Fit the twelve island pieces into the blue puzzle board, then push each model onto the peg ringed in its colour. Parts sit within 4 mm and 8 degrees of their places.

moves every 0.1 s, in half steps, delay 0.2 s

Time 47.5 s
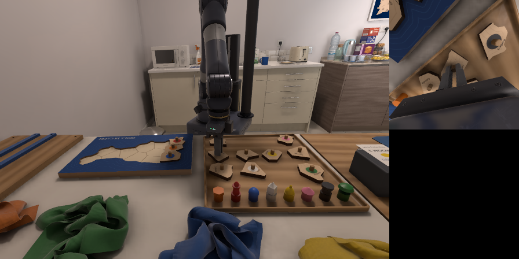C524 R519588394500600500539500592011e519467451

hold
R499484502
R494468501500498500500
R478448499500488500500
R458436500500474500500
R431446497500462500500
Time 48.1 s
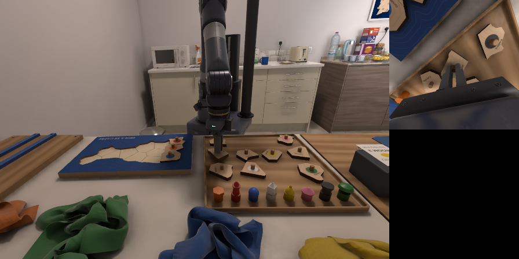C524 R519585394500600500538500592010e519466453

R409470494500454500500
R395488491500450500500
R393498495500448500500
R396500494499450502500
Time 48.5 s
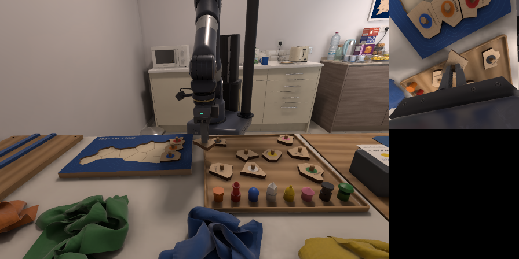C524 R505574393500600500513500599010e514464459

R394500493499450502500
R396502494500450500500
R401506493500452500500
R417516495499462502500
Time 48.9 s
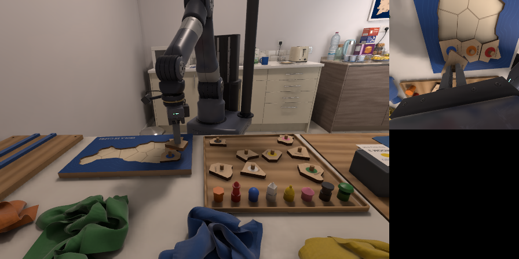C524 R482574391500600500475500597010e505467455

R438524497499474502500
R464526499499486502500
R484522501
R497510500
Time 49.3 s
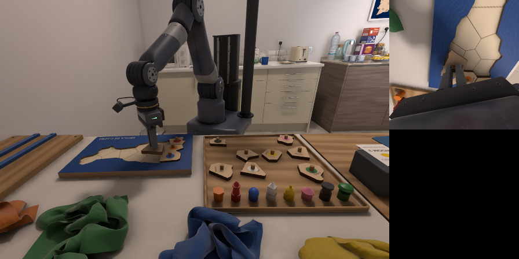C524 R464578389500600500449500586010e497471450

hold
R502500501
hold
hold
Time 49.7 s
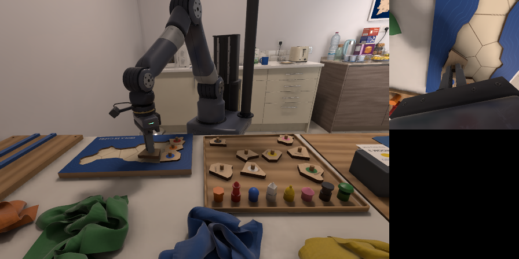C524 R462581389500600500447500585010e495472449

hold
hold
R502498501
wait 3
R500500503
R500506503
R499510502
R499510502
